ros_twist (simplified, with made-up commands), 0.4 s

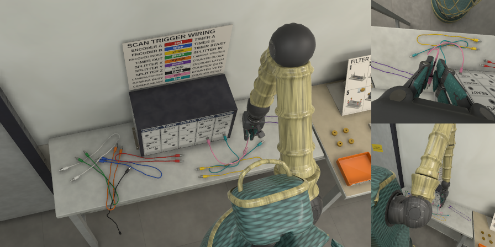R 425 -429 211, 1 -2 -100, 63 78 -1, 11. Base. Camera 11 339 1729, 36 -34 -87, -65 -76 3

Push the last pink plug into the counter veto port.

twist: {linear: {x: 0.094, y: 0.093, z: -0.104}, angular: {x: -0.01, y: -0.01, z: 0.45}}
gripper: {position: 0.000}
cmd_vel: {linear: {x: 0.000, y: 0.000}, angular: {z: 0.000}}
